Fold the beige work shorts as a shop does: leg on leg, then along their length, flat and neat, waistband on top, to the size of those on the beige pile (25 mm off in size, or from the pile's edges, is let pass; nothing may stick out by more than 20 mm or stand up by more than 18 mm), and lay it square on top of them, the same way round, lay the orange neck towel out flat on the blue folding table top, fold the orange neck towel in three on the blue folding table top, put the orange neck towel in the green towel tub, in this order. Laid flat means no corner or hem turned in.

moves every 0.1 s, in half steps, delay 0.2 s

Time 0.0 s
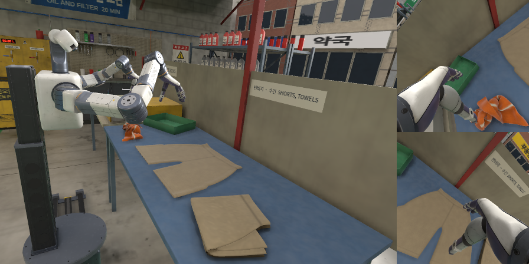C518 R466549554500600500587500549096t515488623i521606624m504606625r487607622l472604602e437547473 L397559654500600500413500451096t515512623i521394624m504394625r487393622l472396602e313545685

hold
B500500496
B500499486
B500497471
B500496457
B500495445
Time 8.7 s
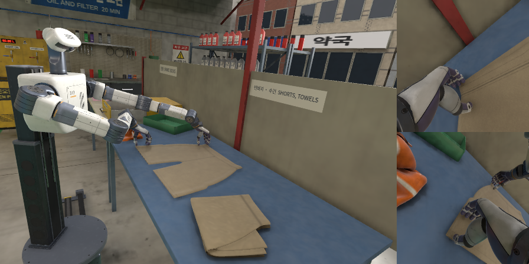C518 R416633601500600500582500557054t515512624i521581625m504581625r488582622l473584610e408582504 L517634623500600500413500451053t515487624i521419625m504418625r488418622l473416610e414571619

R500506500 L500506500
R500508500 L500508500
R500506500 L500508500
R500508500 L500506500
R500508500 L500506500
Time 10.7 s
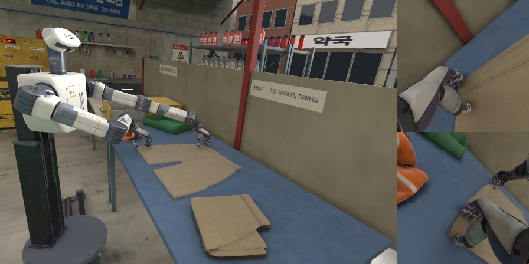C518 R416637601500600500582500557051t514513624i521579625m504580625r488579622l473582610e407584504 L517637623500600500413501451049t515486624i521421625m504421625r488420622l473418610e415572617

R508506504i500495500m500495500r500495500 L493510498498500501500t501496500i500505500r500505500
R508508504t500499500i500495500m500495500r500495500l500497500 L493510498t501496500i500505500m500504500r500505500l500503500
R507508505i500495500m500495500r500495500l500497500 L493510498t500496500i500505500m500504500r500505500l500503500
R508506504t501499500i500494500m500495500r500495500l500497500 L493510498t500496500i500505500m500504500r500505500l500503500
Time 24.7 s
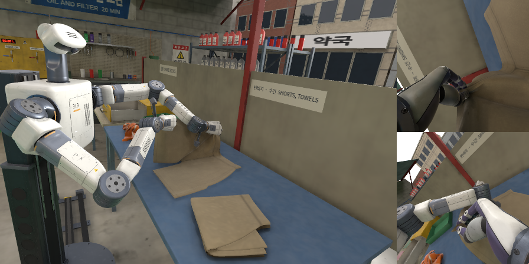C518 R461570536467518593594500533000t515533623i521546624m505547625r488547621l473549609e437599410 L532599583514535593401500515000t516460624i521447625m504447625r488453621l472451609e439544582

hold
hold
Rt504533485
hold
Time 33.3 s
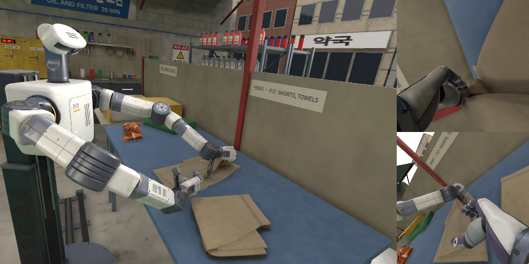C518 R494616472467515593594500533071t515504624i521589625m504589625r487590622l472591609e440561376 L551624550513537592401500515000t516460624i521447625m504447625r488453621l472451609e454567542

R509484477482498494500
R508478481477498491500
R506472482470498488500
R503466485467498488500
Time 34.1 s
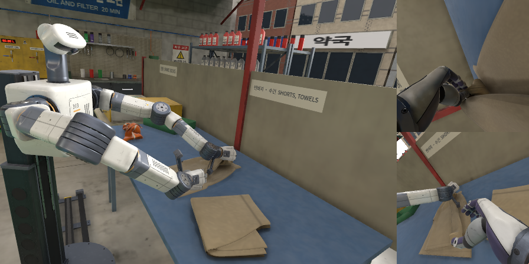C518 R497609463469545584594500535071t515504624i521589625m504589625r487590622l472591609e439541373 L551623551513537592401500515000t516460624i521447625m504447625r488453621l472451609e454567542

R501466494478498492500
R500476497485498494500
R502488499
hold
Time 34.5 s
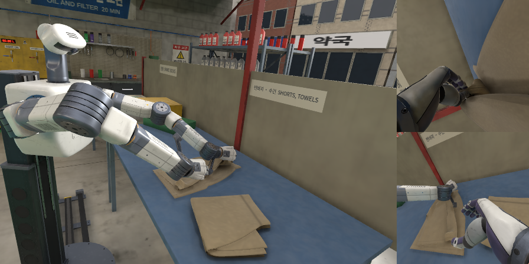C518 R498602461472561574593500536071t515504624i521589625m504589625r487590622l472591608e437526376 L551623551513537592401500515000t516460624i521447625m504447625r488453621l472451609e454567542

hold
hold
hold
L502500499t504465481i498520490r500499501
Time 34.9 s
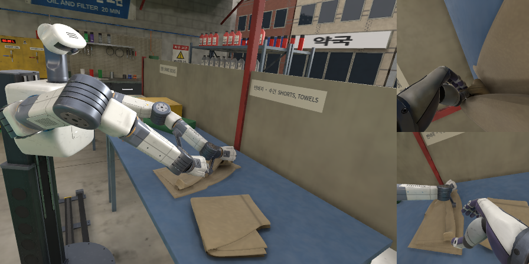C518 R498600461472564572593500536071t515504624i521589625m504589625r487590622l472591608e437523377 L551624550513537592401500515000t516460624i521447625m504447625r488453621l472451609e454567542

L503502495t502479490i499509496m500500498r499491502l497492502
L504504492t500507499i500486500m500487500r499480502l497479503
L505504493t499528501i500472501m500475501r499470501l501466500
L503502495t499534501i499475500m500472500r500472499
L502502493t499527500i500481499m500481500r501483498
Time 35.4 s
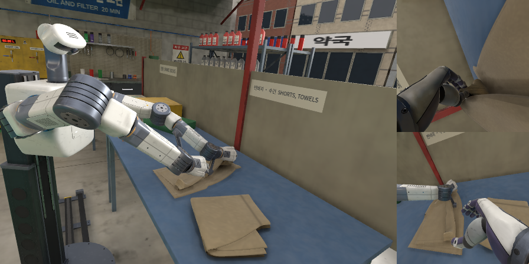C518 R498600461472564572593500537071t515504624i521589625m504589625r487590622l472591608e437523377 L551624550513537592401500515000t516460624i521445626m504445625r487447623l470446611e454567540

L502502493t499510500i500493499m500492500r501492498l501494498
L504504492t500501500
L505502491t500498500
L506500485
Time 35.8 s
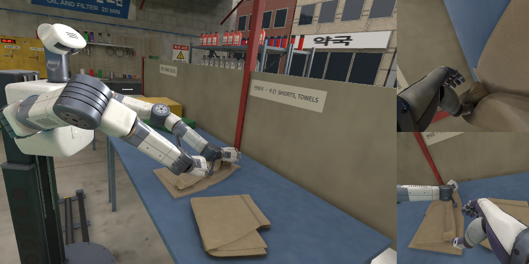C518 R498600461472564572593500537071t515504624i521589625m504589625r487590622l472591608e437523377 L552624548513537592401500515062t515493624i521416625m504415625r487416622l472415610e454568538

L505498481497500500500
L505498481
L505498478
L504498476
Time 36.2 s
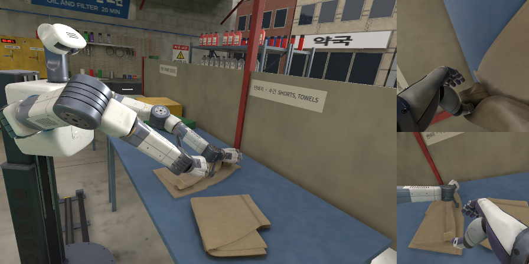C518 R498600461472564572593500537071t515504624i521589625m504589625r487590622l472591608e437523377 L553624546513538592401500514060t515491624i521416625m504415626r487415621l472413609e454569534

L502496477498500501500
L501494479
L498494481497500500500
L496494483497500500500
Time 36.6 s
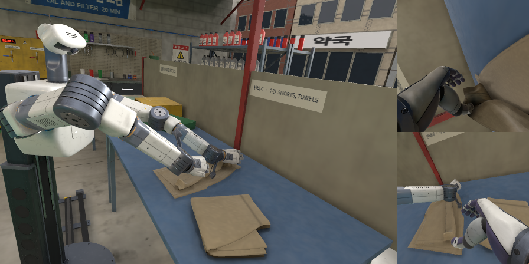C518 R498600461472564572593500537071t515504624i521589625m504589625r487590622l472591608e437523377 L554624541513539591401500515060t515491624i521416625m504415626r487415621l472413609e453570530

L494490487492498499500
L490484490486494501500
L488472495477490501500
L485462497471488503500
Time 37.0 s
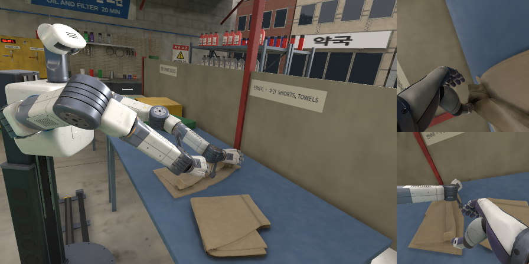C518 R498600461472564572593500537071t515504624i521589625m504589625r487590622l472591608e437523377 L553623538513542590401500514060t515491624i521416625m504415626r487415621l472413609e454569530

L482450497468488503500
L479446497468488503500
L479446497467486501500
L479450499467486501500
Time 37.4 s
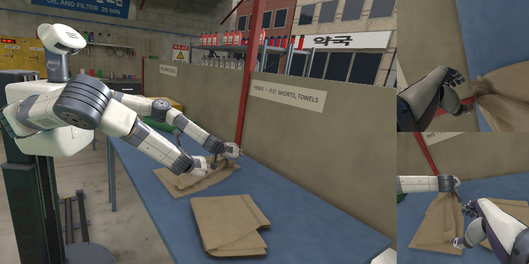C518 R498600461472564572593500537071t515504624i521589625m504589625r487590622l472591608e437523377 L550616536506557582400501507060t515491624i521416625m504415626r487415621l472413609e455560538

L477454501466486499500
L475462505466486499500
L472466510465488498500
L470468514466488497500
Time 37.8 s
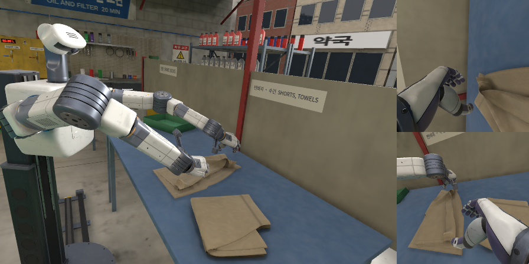C518 R498600461472564572593500536071t515504624i521589625m504589625r487590622l472591608e437524376 L545607535499574567400501498060t515491624i521416625m504415626r487415621l472413609e454552549

L467472519466488497500
L467474522468488495500
L466476525468490495500
L466478525471490496500
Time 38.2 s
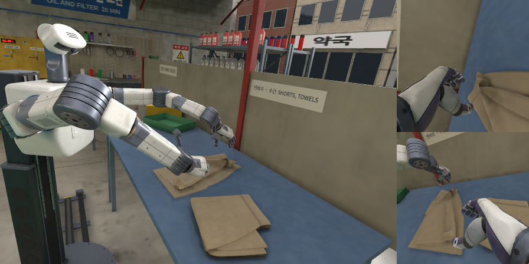C518 R498600461472564572593500537071t515504624i521589625m504589625r487590622l472591608e437524376 L539601537496588548401502489060t515491624i521416625m504415626r487415621l472413609e451548562

L466482525472490497500
L466484525475490497500
L469486525477492498500
L471488524477494498500
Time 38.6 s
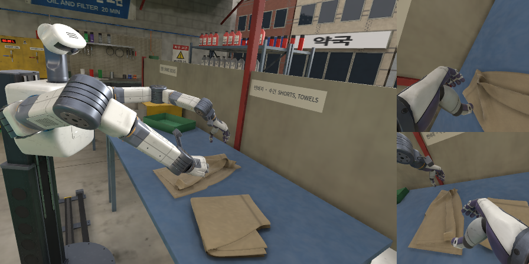C518 R498600461472564572593500536071t515504624i521589625m504589625r487590622l472591608e437524376 L532597541497596528402502482060t515491624i521416625m504415626r487415621l472413609e444546575

L473490524480494498500
L475492520483494498500
L485496513
L494498505496498501500
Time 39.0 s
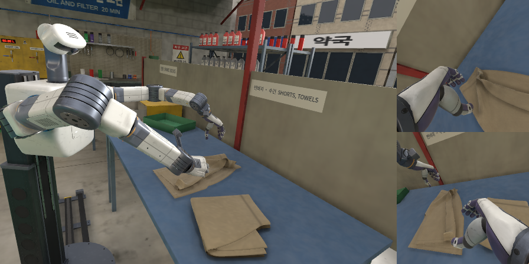C518 R498600461472564572593500536071t515504624i521589625m504589625r487590622l472591608e437524376 L527595545498599514403501477060t515491624i521416625m504415626r487415621l472413609e437547585

hold
L502502499
hold
hold
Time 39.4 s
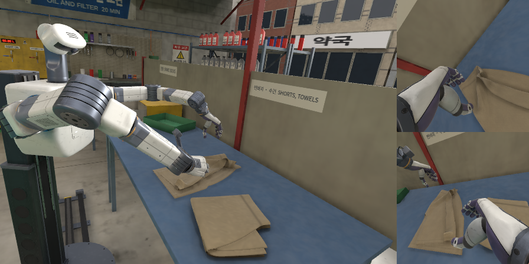C518 R498600461472564572593500536071t515504624i521589625m504589625r487590622l472591608e437523377 L524594547497600508403500475060t515491624i521416625m504415626r487415621l472413609e435547588

L508506509499498498500t500494500i500506500m500506500r500506500l500507500
L515514519t500488500i500512500m500512500r500512500l500513500
L522522526497496500500t500488500i500512500m500512500r500512500
R500500500 L524526529497496500500t500491499i500504499m500502499r500506500l500504500
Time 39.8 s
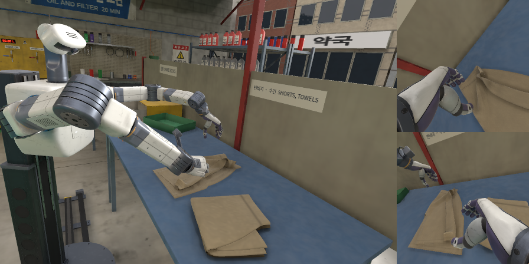C518 R498600461472564572593500537071t515504624i521589625m504589625r487590622l472591608e437523377 L524594547497600508403500475060t515491624i521416625m504415626r487415621l472413609e435547588

L527530532496494498500t500499500i500502500m500503500r500503500l500502500
L528534534496494498500t500494499i500505499m500504499
L528538537496494498500t501481495i500513498m500508498
L530540537495494497500t500495500i500502500m500502500
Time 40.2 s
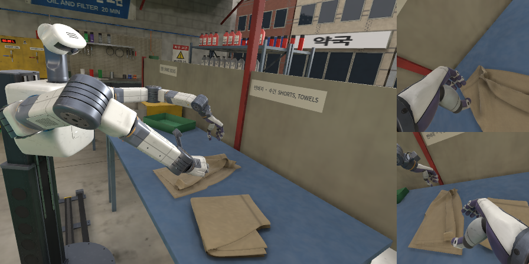C518 R498600461472564572593500537071t515504624i521589625m504589625r487590622l472591608e437523376 L530599553498600506404500472036t515478624i521427625m504426625r487427621l472425609e436550587

L528546537495492497500t500507502i500495501m500498501
L527548532496492498500
L523550528496492498500
L520550525497494497500
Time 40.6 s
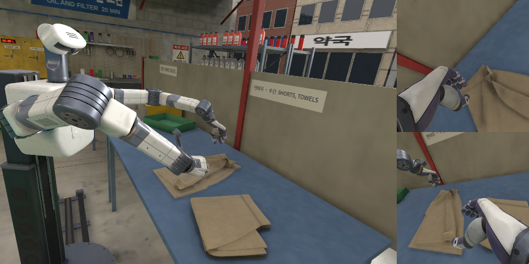C518 R498600461472564572593500536071t515504624i521589625m504589625r487590622l472591608e437523376 L535607560499600502406500467025t515471623i521432625m504430625r487428621l472426609e437554586

L517552524499494498500
L515552521499494498500
L514552517
L513550515502496499500
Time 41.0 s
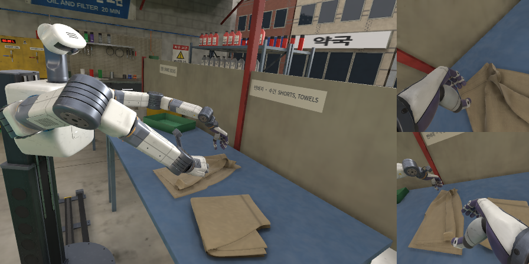C518 R498600461472564572593500536071t515504624i521589625m504589625r487590622l472591608e437523376 L540617566500600500407500463033t515478625i521429625m504429625r487428621l472426609e438558583

L510546512502496499500
L508544509500496500500
L505538506
L504532505500498500500
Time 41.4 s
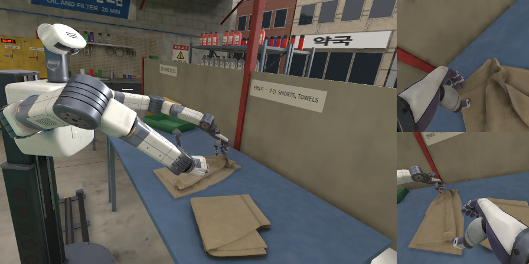C518 R498600461472564572593500536071t515504624i521589625m504589625r487590622l472591608e437523376 L542627569500600500408500460034t515478625i521429625m504429625r487428621l472426609e440563580

L503520503
L501508502
hold
hold
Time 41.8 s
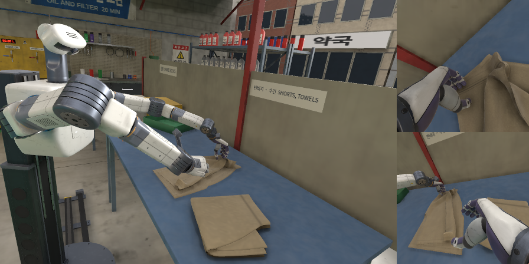C518 R498600461472564572593500537071t515504624i521589625m504589625r487590622l472591608e437523376 L543634570500600500409500459034t515478625i521429625m504429625r487428621l472426609e441566577

L500502500
L500504500
L500506500
L500508500
L500508500
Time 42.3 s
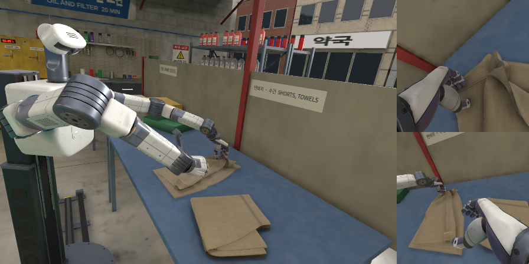C518 R498600461472564572593500537071t515504624i521589625m504589625r487590622l472591608e437523376 L543635570500600500409500459033t515478625i521429625m504429625r487428621l472426609e441567577

L500508500
L500506500
L500506500
L500506500
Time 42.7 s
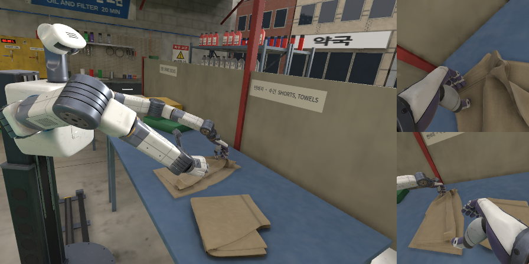C518 R498600461472564572593500537071t515504624i521589625m504589625r487590622l472591608e437523376 L543636570500600500409500459033t515478625i521429625m504429625r487428621l472426609e442567576

L500508500
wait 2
Li500500501
Lm499499501
hold
Lt499500499i500499500
Lm500498500
hold
R504502505497500497500
R508506516494498492500 Lt500500501
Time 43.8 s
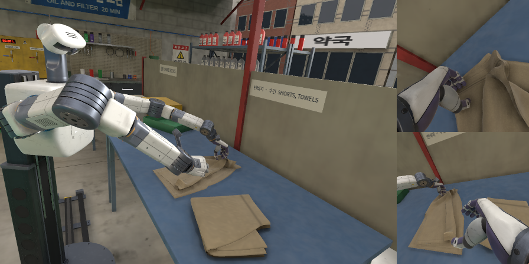C518 R498600461472564572593500537071t515504624i521589625m504589625r487590622l472591608e437523376 L543636570501600500409501459033t515478624i521429626m504429625r487428621l472426609e442567576

R515514534489498483500e516504523 L498508501i501499500
R525520552484496474500e524514532
R527526568478496467500e529524538
R529530580472494463500 L500510500t501500500m501498501
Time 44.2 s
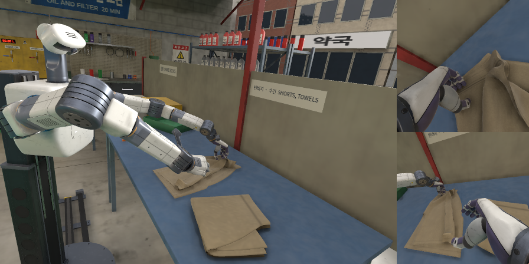C518 R499601464475568569593496537071t515504624i521589625m504589625r487590622l472591608e438524379 L543636570500600500409501459034t515478625i521429625m504429625r487428621l472426609e442567576

R524532586468494461500 Li500499500
R516534593463492461500e533546553 L500508500
R506536596457490463500e533552559 Lt500500499
R494536593455488470500e529556561
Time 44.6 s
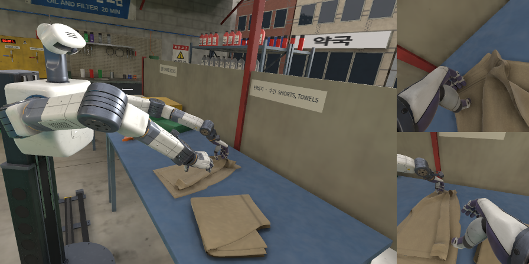C518 R505607478491583555588481543071t515504624i521589625m504589625r487590622l472591608e445529387 L543636570501600500409501459034t515478625i521429625m504429625r487428621l472426609e442567576

R482534585454486476500e525562559 L500510500m499499501
R470530574455484480500e521560560
R460524564456482487500e516556557 L500508500r500503500l500503500
R453522554458480493500e511552551 Lt500494500i500502500m500501500r500505500l500505500
